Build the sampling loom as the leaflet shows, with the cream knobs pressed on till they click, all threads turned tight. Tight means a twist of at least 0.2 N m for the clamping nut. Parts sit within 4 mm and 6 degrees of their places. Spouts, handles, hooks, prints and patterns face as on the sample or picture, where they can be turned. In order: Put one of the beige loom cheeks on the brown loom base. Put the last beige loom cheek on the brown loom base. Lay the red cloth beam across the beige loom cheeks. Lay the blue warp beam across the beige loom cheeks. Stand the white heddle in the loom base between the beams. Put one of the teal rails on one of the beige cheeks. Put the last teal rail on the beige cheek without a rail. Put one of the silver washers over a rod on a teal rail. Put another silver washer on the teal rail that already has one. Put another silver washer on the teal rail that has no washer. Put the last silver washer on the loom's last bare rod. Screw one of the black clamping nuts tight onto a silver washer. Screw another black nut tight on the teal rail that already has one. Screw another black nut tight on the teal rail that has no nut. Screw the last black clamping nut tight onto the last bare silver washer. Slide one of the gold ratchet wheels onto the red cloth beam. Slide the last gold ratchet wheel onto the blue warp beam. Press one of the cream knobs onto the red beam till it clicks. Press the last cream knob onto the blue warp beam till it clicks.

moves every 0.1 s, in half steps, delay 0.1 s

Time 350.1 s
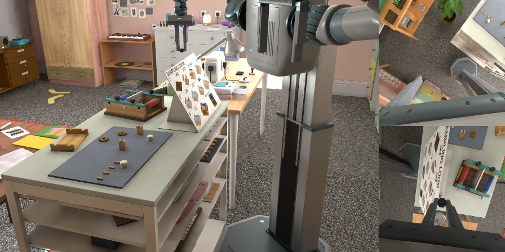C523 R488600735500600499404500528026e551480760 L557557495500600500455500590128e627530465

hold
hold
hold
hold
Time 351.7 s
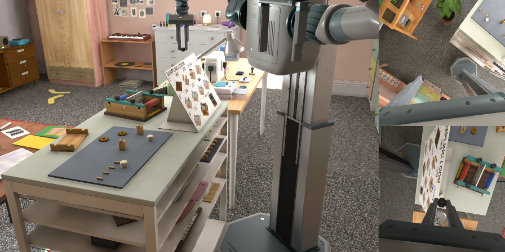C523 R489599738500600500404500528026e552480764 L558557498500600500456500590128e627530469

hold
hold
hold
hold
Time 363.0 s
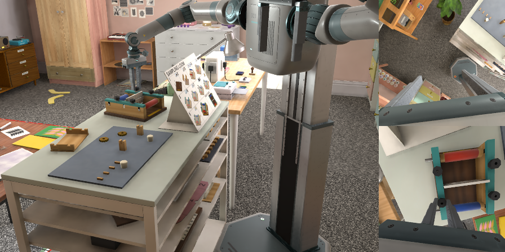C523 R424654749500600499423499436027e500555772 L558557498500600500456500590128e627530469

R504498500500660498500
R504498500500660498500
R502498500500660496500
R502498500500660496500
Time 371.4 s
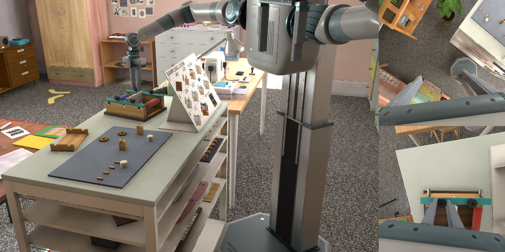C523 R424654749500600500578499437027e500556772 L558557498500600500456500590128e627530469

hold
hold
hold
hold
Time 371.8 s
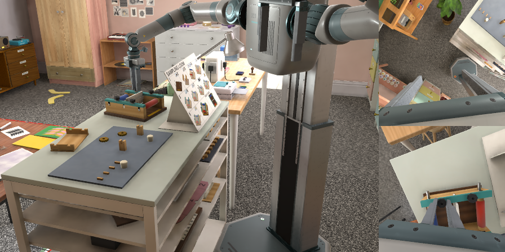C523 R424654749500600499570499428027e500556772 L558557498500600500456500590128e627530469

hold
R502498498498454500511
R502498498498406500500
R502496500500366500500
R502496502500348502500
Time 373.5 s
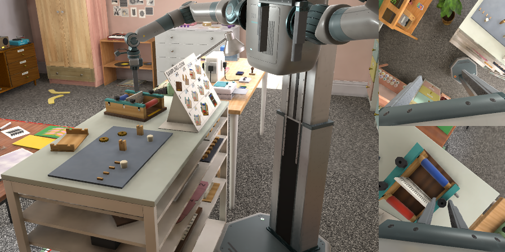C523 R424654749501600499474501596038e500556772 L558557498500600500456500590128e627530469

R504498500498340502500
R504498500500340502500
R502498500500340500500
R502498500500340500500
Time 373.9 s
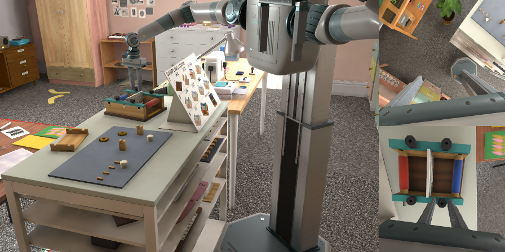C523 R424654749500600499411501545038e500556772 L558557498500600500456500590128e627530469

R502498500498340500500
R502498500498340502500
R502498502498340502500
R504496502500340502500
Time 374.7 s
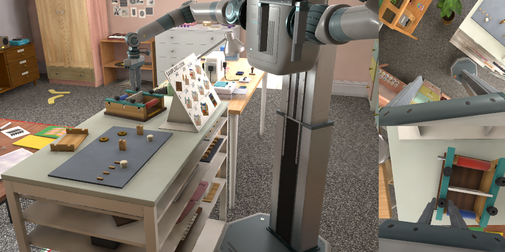C523 R424654749500600499464499407038e500555772 L558557498500600500456500590128e627530469

R502498500500506500500
R502498500500574500500
R502498500500624500500
R502498500500648500500
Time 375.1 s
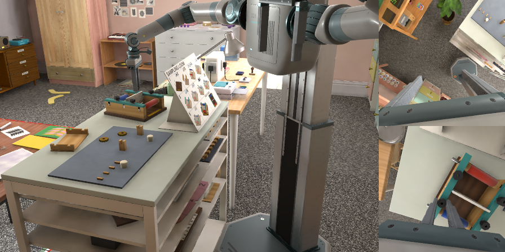C523 R424654749501600499480499402028e500556772 L558557498500600500456500590128e627530469

R502498500500656500500
R502498500502658498500
R502498500502660498500
R502498500502660498500
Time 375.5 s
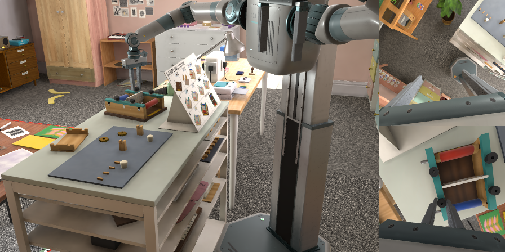C523 R424654749500600499417499444028e500556772 L558557498500600500456500590128e627530469

R502498500500660498500
R504498500500660498500
R504498500500660496500
R504498500500660496500
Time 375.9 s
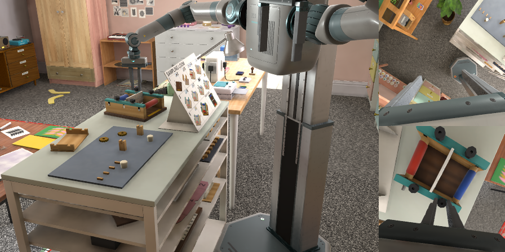C523 R424654749499600499403500524028e500555772 L558557498500600500456500590128e627530469

R504498500500660496500
R504498500500660496500
R504498500498660496500
R504498500498660496500
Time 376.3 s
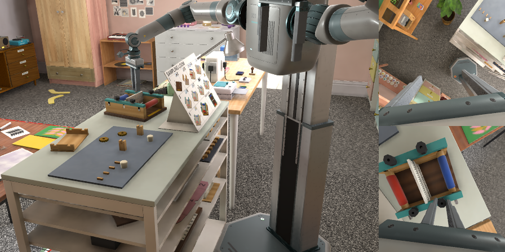C523 R424654749499600500453500588028e500555772 L558557498500600500456500590128e627530469

R504498500498660496500
R504498500498660496500
R504498500498660498500
R504498500498660498500
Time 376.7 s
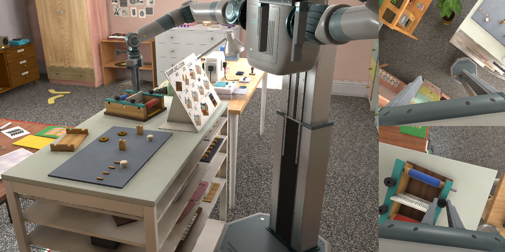C523 R424655749500600500534500594028e500556772 L558557498500600500456500590128e627530469

R504498500498660498500
R504498498498660498500
R504498498498660498500
R504498498498660498500
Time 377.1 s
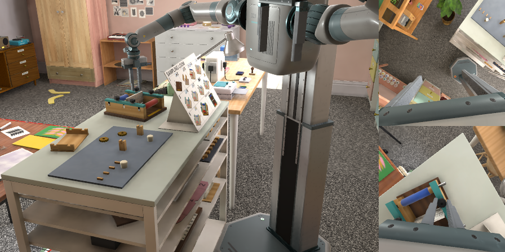C523 R424655749500600500593500538028e500556772 L558557498500600500456500590128e627530469

R504498498498660500500
R504498498498654500500
R502498498498620500500
R502498500498580500500
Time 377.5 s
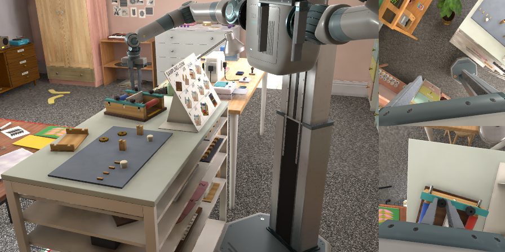C523 R424655749500600500590500457028e500556772 L558557498500600500456500590128e627530469

hold
hold
hold
hold
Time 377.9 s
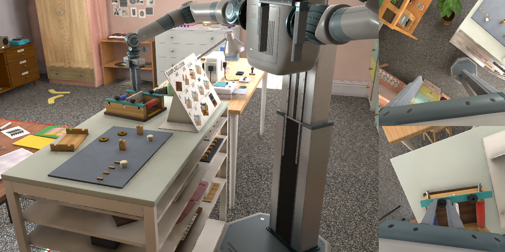C523 R424655749500600500570500429028e500556772 L558557498500600500456500590128e627530469

hold
R502498498498454500511
R502498498498408500500
R502498500498368500500
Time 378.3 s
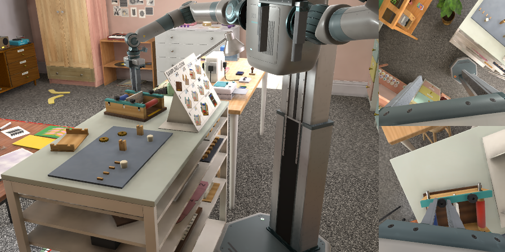C523 R424655749500600500572500431037e500556772 L558557498500600500456500590128e627530469

R502498500498350500500
R504498500498344502500
R504496500498340502500
R504496500500340502500
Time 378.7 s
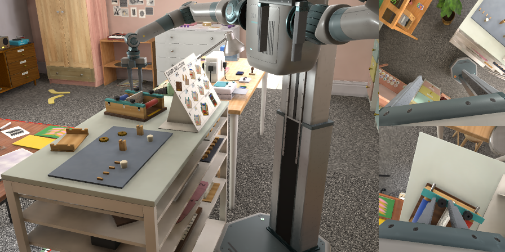C523 R424655749501600499600499495039e500556772 L558557498500600500456500590128e627530469

R502496500500340502500
R502498500500340502500
R502498500498340502500
R502498500498340502500
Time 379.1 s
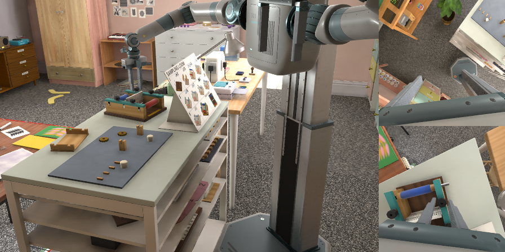C523 R424655749501600499570500571039e500556772 L558557498500600500456500590128e627530469

R502498500498340500500
R502498500500340500500
R502498500500340502500
R502498500498340502500
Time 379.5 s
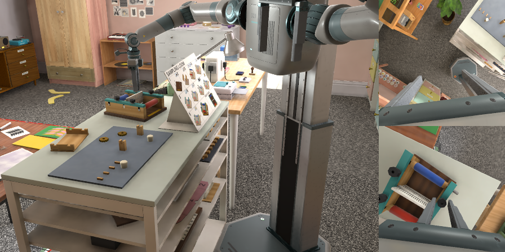C523 R424655749501600499494501600039e500556772 L558557498500600500456500590128e627530469

R504498502498340502500
R504496500498340502500
R504496500500340502500
R502496500500340502500
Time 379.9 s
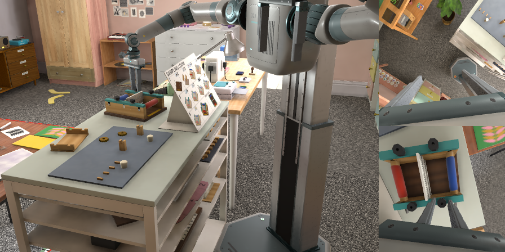C523 R424655749500600499422501563039e500556772 L558557498500600500456500590128e627530469

R502498500500340500500
R502498500500340500500
R502498500500340500500
R502498500498340502500
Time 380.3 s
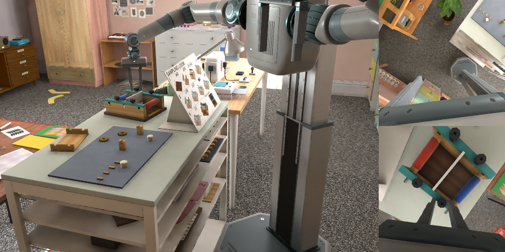C523 R424655749501600499401500484039e500556772 L558557498500600500456500590128e627530469

R502498500498340502500
R504498500498340502500
R504498500500346500500
R504498500500380500500
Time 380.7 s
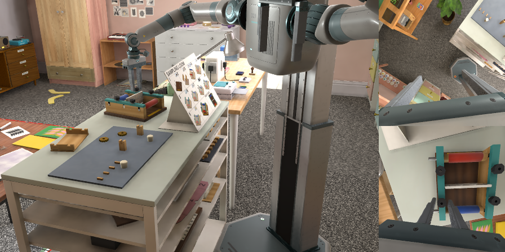C523 R424655749500600499446499416039e500556772 L558557498500600500456500590128e627530469

R502498500500428500461
R502496502500506500500
R502498500500574500500
R502498500500624500500
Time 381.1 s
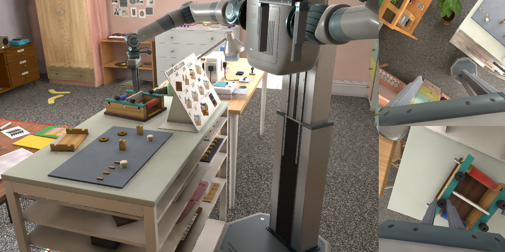C523 R424655749501600499491499400028e500556772 L558557498500600500456500590128e627530469

R502498500502648500500
R502498500502656500500
R502498500502658498500
R502498500502660498500
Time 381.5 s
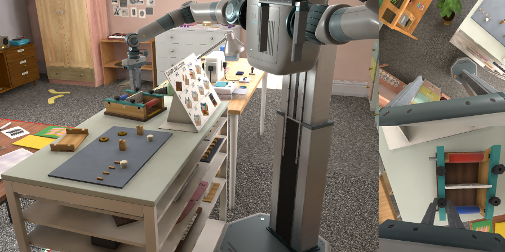C523 R424655749500600499430499428028e500556772 L558557498500600500456500590128e627530469

R502498502502660498500
R502498502502660498500
R504498502500660496500
R504498502500660496500
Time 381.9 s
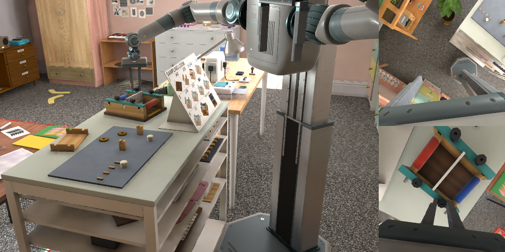C523 R424655749499600499400499504028e500556772 L558557498500600500456500590128e627530469

R504498502500660496500
R504498500500660496500
R504498500500660496500
R504498500498660496500
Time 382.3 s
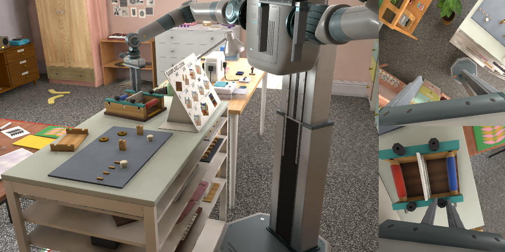C523 R424655749499600500436500577028e500555772 L558557498500600500456500590128e627530469

R504498500498660496500
R504498500498660496500
R504498500498660496500
R504498500498662498500
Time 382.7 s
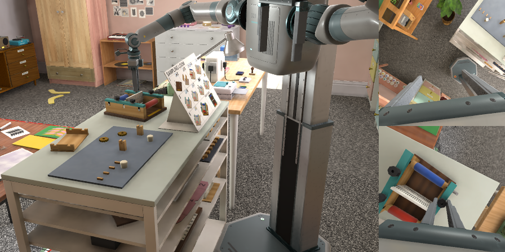C523 R424655749499600500514500599028e500556772 L558557498500600500456500590128e627530469

R504498500498662498500
R504498500498660498500
R504496500498660498500
R504496500498660500500
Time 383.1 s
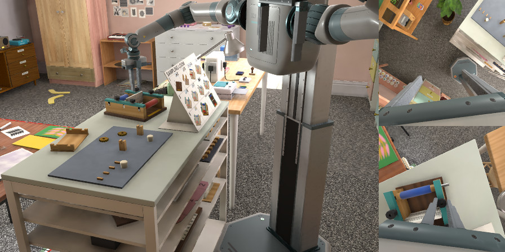C523 R424655749500600501583500556028e500556772 L558557498500600500456500590128e627530469

R504498500498660500500
R504498500498660500500
R504498500498654500500
R502496500498620500500
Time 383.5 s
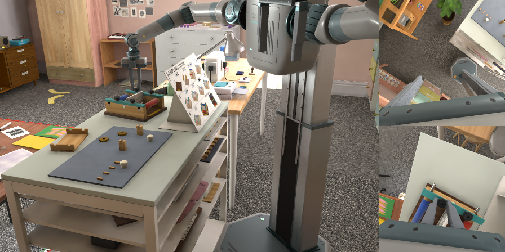C523 R424655749501600500597499476028e500556772 L558557498500600500456500590128e627530469

R502496500498578500500
R502496500498540500500
hold
hold
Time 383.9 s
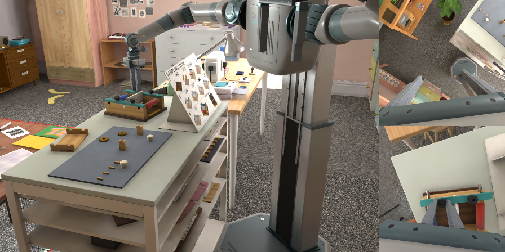C523 R424655749501600500572499430028e500556772 L558557498500600500456500590128e627530469

hold
hold
hold
R502496500498458500510
R502496500498414500500
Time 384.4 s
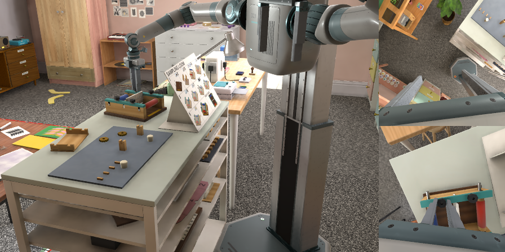C523 R424655749501600500570499428028e500556772 L558557498500600500456500590128e627530469

R502498500498378500500
R504498498498362502500
R504498498498356502500
R504498500498354502500
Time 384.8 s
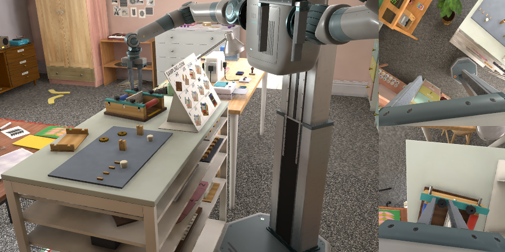C523 R424655749501600499596499471038e500557772 L558557498500600500456500590128e627530469

R502498500500354502500
R502498500500354502500
R502498500500354502500
R502498500500354500500
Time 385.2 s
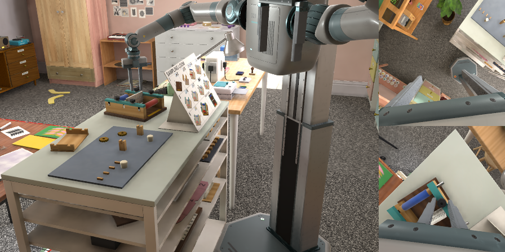C523 R424655749500600499589500545038e500556772 L558557498500600500456500590128e627530469

R502498500498354500500
R502498500498360500500
R502498500498390502500
R504498500500432502462
